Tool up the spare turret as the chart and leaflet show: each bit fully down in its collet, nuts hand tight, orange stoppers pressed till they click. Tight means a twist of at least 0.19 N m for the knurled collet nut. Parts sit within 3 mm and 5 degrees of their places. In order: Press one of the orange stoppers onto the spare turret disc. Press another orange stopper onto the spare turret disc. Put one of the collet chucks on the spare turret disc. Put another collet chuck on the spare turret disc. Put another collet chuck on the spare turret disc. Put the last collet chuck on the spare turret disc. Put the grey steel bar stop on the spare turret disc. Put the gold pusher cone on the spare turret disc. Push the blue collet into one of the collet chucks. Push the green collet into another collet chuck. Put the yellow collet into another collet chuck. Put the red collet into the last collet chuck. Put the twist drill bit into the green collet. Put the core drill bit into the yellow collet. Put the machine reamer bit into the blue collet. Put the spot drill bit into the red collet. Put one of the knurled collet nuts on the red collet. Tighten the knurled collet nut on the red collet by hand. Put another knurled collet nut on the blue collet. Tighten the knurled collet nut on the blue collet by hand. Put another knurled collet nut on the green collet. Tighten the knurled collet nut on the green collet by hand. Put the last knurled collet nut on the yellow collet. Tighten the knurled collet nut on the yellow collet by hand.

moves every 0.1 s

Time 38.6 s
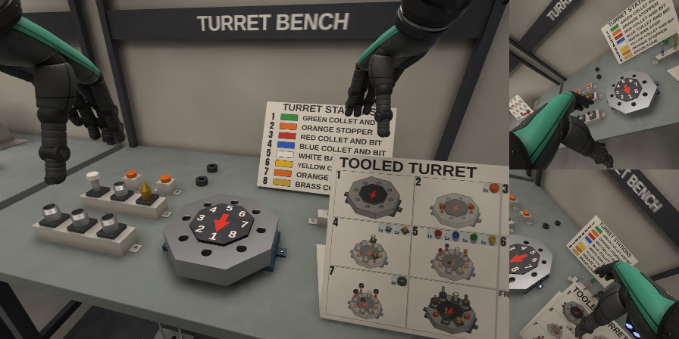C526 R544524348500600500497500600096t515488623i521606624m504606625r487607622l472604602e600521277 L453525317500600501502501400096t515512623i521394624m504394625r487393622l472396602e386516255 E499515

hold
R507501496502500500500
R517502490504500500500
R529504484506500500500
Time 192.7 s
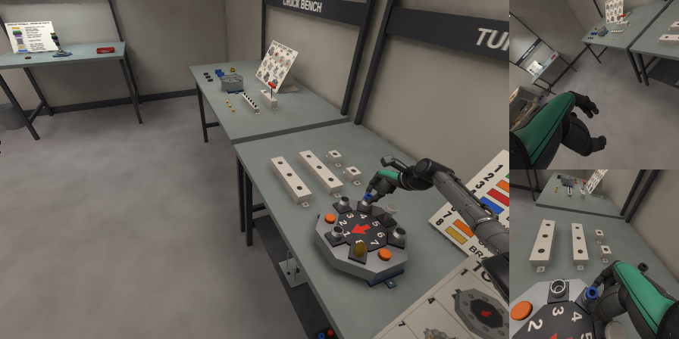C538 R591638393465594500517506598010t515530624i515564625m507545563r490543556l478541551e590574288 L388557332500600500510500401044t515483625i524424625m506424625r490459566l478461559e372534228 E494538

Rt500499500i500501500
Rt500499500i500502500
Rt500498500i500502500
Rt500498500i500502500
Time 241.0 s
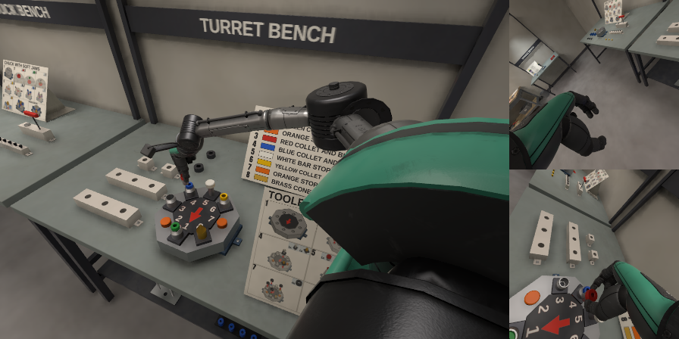C538 R443620396500600500443500582011t515528625i516562625m507545562r490543556l478542551e535545346 L348556222500600500578500438044t515483625i524424625m506424625r490459566l478461559e410534137 E449538

R455516496e455509496
R470520497500499500500
R486520499500499500500
R497514500
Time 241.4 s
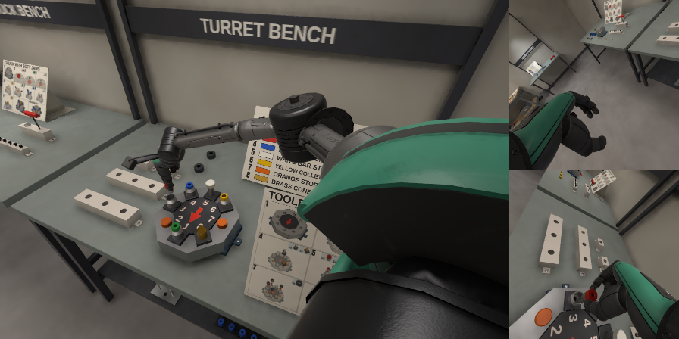C538 R432629395500600499441501581011t516528625i516562625m507545562r490543556l478542551e521550344 L348557222500600500578500438044t515483625i524424625m506424625r490459566l478461559e410534137 E449538

hold
hold
hold
hold
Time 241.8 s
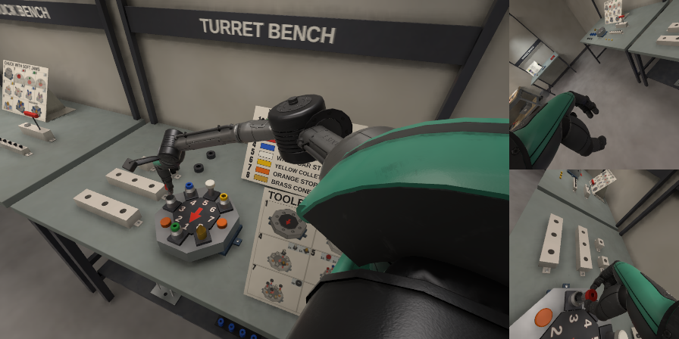C538 R432629395500600500441500581011t516528625i516562625m507545562r490543556l478542551e520551344 L348556222500600500578500438044t515483625i524424625m506424625r490459566l478461559e410534137 E449538

R500500500501500500500
R499502499
R499504499501500499500
R498505498501500499500
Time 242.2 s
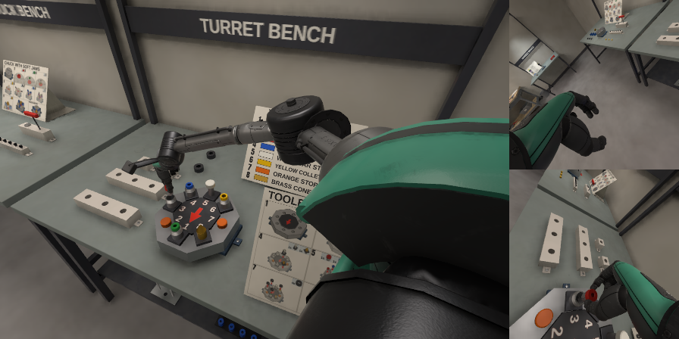C538 R431630395501600501441500581011t516528625i516562625m507545562r490543556l478542551e519551343 L348556222500600500578500438044t515483625i524424625m506424625r490459566l478461559e410534137 E449538

R498505498501500499500
R498505498501500499500
R500505500
R500505500
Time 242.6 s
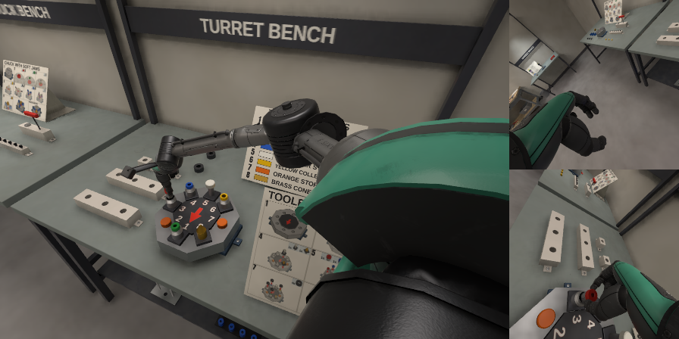C538 R431632395502600502441499581011t516528625i516562625m507545562r490543556l478542551e518552343 L348557222500600500578500438044t515483625i524424625m506424625r490459566l478461559e410534137 E449538

R500505500
R500505500
R501505500
R500505500
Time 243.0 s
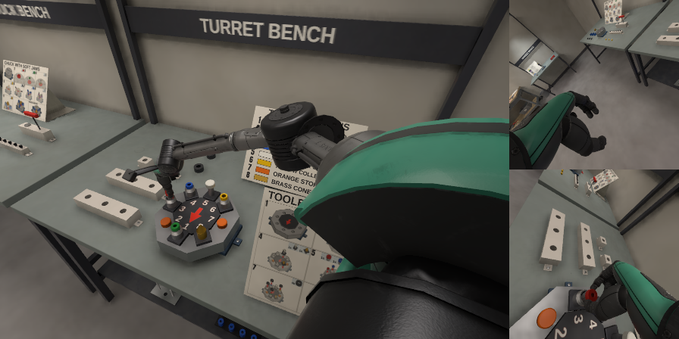C538 R431635394502600502441499581011t516528625i516562625m507545562r490543556l478542551e517553342 L348557222500600500578500438044t515483625i524424625m506424625r490459566l478461559e410534137 E449538

R500505500
R500505500
R500505500
R500505500
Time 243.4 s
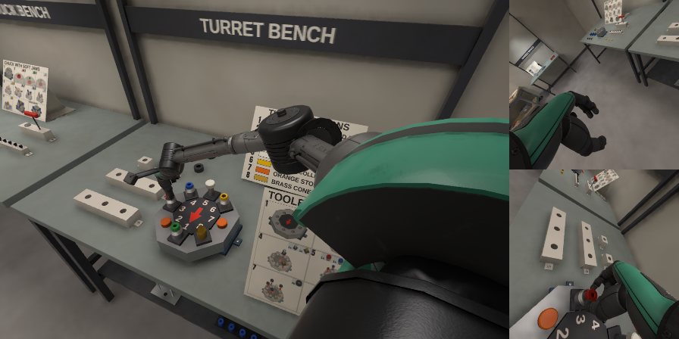C538 R431637395502600502441499581011t516528625i516562625m507545562r490543556l478542551e516555342 L348557222500600500578500438044t515483625i524424625m506424625r490459566l478461559e410534137 E449538

R500504500
hold
hold
hold
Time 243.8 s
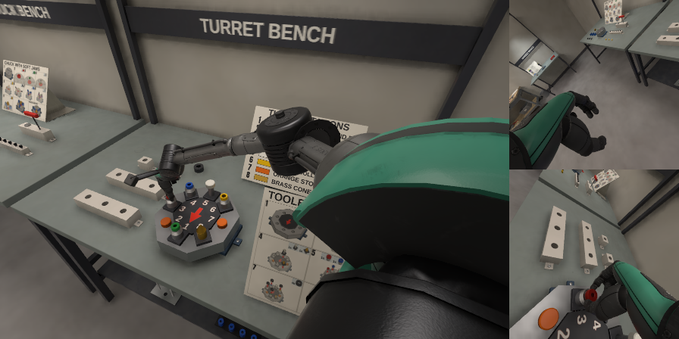C538 R431638395502600502441499581011t516528625i516562625m507545562r490543556l478542551e515555341 L348557222500600500578500438044t515483625i524424625m506424625r490459566l478461559e410534137 E449538

R501500500t501507498i501493498
Rt501500500i500499500
Rt500499500i500501500
Rt500498500i500502500
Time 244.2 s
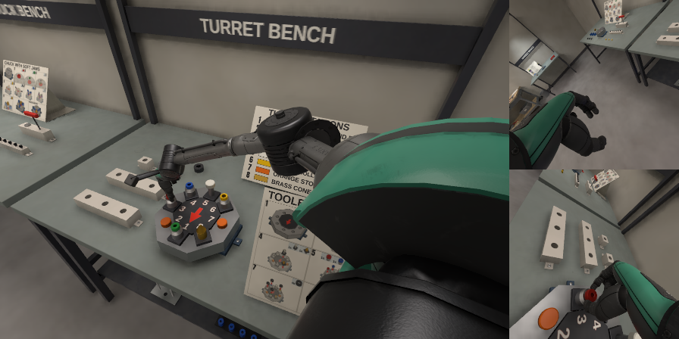C538 R431638395502600502441499581013t516527625i515564626m507545562r490543556l478542551e516555341 L348557222500600500578500438044t515483625i524424625m506424625r490459566l478461559e410534137 E449538

Rt499498500i500502500
Rt499497500i500503500
Rt499493500i500508500m500499504r500499504l500499503
Ri500508500m500498507
